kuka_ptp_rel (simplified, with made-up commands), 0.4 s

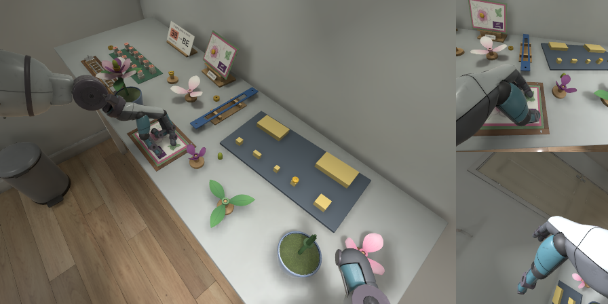R joints 66 24 -47 131 -18 -75 143, 705 38 1286, 70 71 7, 71 -71 2, 119, tips 21 -14 152, 30 130 154, 6 130 155. L joints -43 87 39 94 110 -27 26, 597 616 882, 11 -59 -80, -88 -43 20, 23, tips 21 -27 153, 22 -88 155, 9 -54 93. Torso joints 486. Camera 557 100 1473, 28 54 -79, 89 -45 1

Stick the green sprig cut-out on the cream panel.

R: PTP_REL {A1 -0.06, A2 0.13, A3 0.08, A4 0.10, A5 0.06, A6 0.04, A7 0.05}
L: PTP_REL {A1 1.45, A2 -2.72, A3 4.36, A4 4.16, A5 -12.62, A6 -3.07, A7 13.26}
L: GRIP(16.2)
L: SET_thumb({thumb_x -0.3, thumb_y -4.3, thumb_z 0.0})
L: SET_index({index_x 0.6, index_y 4.9, index_z -0.2})
